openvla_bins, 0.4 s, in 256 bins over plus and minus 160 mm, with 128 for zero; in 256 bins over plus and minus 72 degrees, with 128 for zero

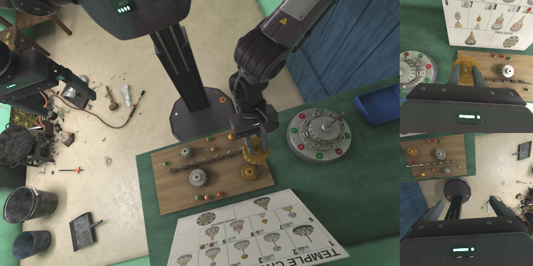R -290 -66 427, 19 31 93, -95 28 10, 110. L 163 41 563, 28 72 63, -95 28 10, 29. Base. Camera 778, -19 -31 -93

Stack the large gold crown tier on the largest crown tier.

129 128 128 128 128 128 255 176 89 87 128 128 128 2 128 128 128
